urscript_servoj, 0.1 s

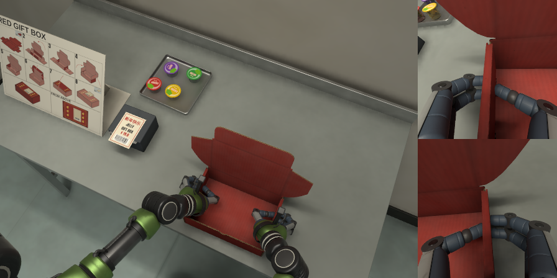R joints -5 -14 90 57 -45 46, 504 -125 35, 71 0 -70, 1 -100 1, 4, tips 0 -10 125, 12 11 128, -12 11 128. L joints -14 -14 91 34 -39 65, 498 122 25, 69 17 -71, 1 -97 -22, 5, tips 0 18 126, 12 -5 131, -12 -2 130. Torso joints 763. Base. Camera 145 -101 1147, 40 21 -89, 42 -91 -2
servoj([-0.0889, -0.2445, 1.5679, 0.9993, -0.7863, 0.7953]) # right
rq_move(248) # right
set_thumb([0.000, -0.010, 0.125]) # right
set_index([0.012, 0.011, 0.128]) # right
set_middle([-0.012, 0.011, 0.128]) # right
servoj([-0.2506, -0.2378, 1.5800, 0.5875, -0.6783, 1.1337]) # left
rq_move(245) # left
set_thumb([0.000, 0.018, 0.126]) # left
set_index([0.012, -0.005, 0.131]) # left
set_middle([-0.012, -0.002, 0.130]) # left
set_torso([0.763])
set_base([0.000, 0.000, 0.0000])

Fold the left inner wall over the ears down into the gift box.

servoj([-0.0806, -0.2283, 1.5168, 1.0413, -0.7793, 0.7449]) # right
rq_move(255) # right
set_thumb([0.000, -0.003, 0.123]) # right
set_index([0.012, 0.003, 0.124]) # right
set_middle([-0.012, 0.002, 0.123]) # right
servoj([-0.2674, -0.2428, 1.5457, 0.5950, -0.6019, 1.0998]) # left
rq_move(255) # left
set_thumb([0.000, 0.014, 0.125]) # left
set_index([0.012, 0.002, 0.126]) # left
set_middle([-0.012, 0.001, 0.128]) # left
set_torso([0.762])
set_base([0.000, 0.000, -0.0003])
